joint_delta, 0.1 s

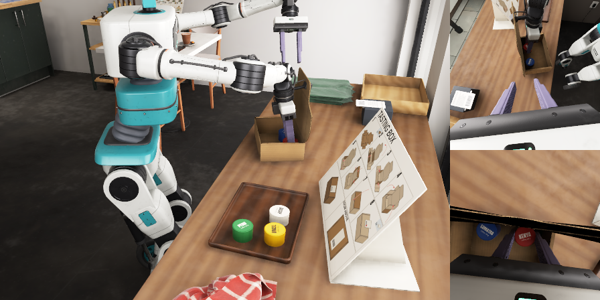R joints 85 20 -102 84 77 -72 70, 532 -77 42, 17 -1 -98, -4 -100 0, 52. L joints 88 36 -67 60 106 -97 -65, 580 192 266, -2 -50 -87, -100 4 0, 50. Torso joints 355. Base. Camera 224 -1336 685, 5 88 -47, 100 -7 -1

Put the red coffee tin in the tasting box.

R487500496496487513503512
